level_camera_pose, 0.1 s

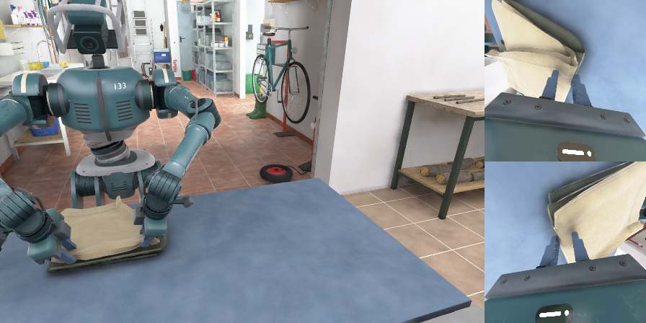R -429 518 642, 13 88 46, -29 -41 86, 26. L -258 512 702, -40 87 29, 28 42 -87, 26. Base. Camera 1383, 0 39 92, 100 -1 0
R393629411513588546471459586026 L436628426460587529528542413026 B500500500

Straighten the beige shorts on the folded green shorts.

R393628408513588545471460587026 L436627423461588528528540413026
